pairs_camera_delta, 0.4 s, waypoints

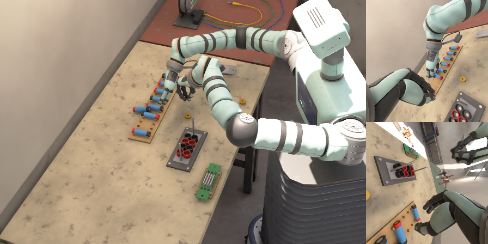R -73 -87 1914, -40 67 62, -13 63 -76, 33, tips 12 17 105, 18 62 105, 4 62 105. L 15 -84 1769, 5 70 71, 81 38 -44, 0, tips 13 -33 104, 17 -45 105, 4 -44 105. Base. Camera 1422, -5 -70 -71

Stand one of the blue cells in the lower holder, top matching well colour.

R: position x=+0 y=+1 z=-1 rotation rx=-0.1 ry=+0.0 rz=-0.1 grip=+1 thumb thumb_x=+0 thumb_y=+0 thumb_z=+0 index index_x=+0 index_y=+0 index_z=+0 middle middle_x=+0 middle_y=-1 middle_z=+0 | L: position x=-1 y=+1 z=+0 rotation rx=+0.0 ry=+0.1 rz=-0.1 thumb thumb_x=+2 thumb_y=-18 thumb_z=-7 index index_x=-1 index_y=+12 index_z=-4 middle middle_x=+0 middle_y=+7 middle_z=-3 | base forward=+0 left=+0 turn_left=+0.0
